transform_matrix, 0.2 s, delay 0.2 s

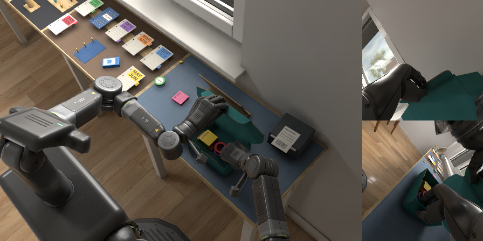R 463 -103 879, 20 14 -97, -4 99 13, 9, tips 15 32 125, 21 56 126, 4 56 126, -13 56 123, -28 52 109. L 529 -4 1040, 82 1 -57, -57 0 -82, 3, tips 15 -36 124, 21 -54 125, 4 -54 126, -13 -53 123, -28 -51 110. Base. Camera 46 -438 2007, 31 44 -84, 72 -69 -9
right matrix: -0.978 -0.041 0.203 0.463 -0.012 0.990 0.140 -0.103 -0.207 0.135 -0.969 0.879; gripper: 0.009; thumb: 0.015 0.032 0.125; index: 0.021 0.056 0.126; middle: 0.004 0.056 0.126; ring: -0.013 0.056 0.123; little: -0.028 0.052 0.109
left matrix: 0.011 -0.573 0.819 0.529 -1.000 -0.005 0.011 -0.004 -0.002 -0.819 -0.573 1.040; gripper: 0.003; thumb: 0.015 -0.036 0.124; index: 0.021 -0.054 0.125; middle: 0.004 -0.054 0.126; ring: -0.013 -0.053 0.123; little: -0.028 -0.051 0.110
base: 0.000 0.000 0.000

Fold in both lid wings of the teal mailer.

right matrix: -0.981 -0.020 0.191 0.464 0.009 0.989 0.149 -0.107 -0.192 0.147 -0.970 0.909; gripper: 0.036; thumb: 0.015 0.019 0.124; index: 0.021 0.073 0.126; middle: 0.005 0.072 0.125; ring: -0.012 0.070 0.122; little: -0.028 0.074 0.109
left matrix: -0.030 -0.648 0.761 0.500 -0.994 -0.059 -0.090 0.018 0.104 -0.760 -0.642 1.064; gripper: 0.033; thumb: 0.015 -0.020 0.124; index: 0.022 -0.072 0.125; middle: 0.004 -0.070 0.125; ring: -0.012 -0.070 0.123; little: -0.028 -0.073 0.110
